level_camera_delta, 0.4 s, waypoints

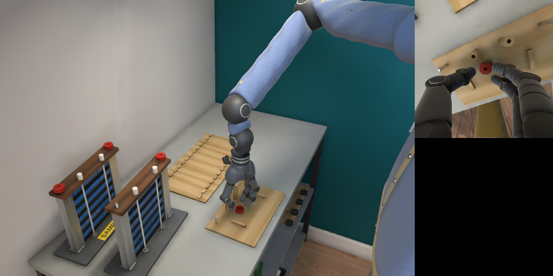R 93 851 966, 0 100 0, 83 0 56, 33, tips 0 -29 177, 15 27 178, -15 27 178. Base. Camera 907, -1 52 86, 100 2 0

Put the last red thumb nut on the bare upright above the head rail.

R500524500500500500501t500500500i500500501m500500501 B500500500
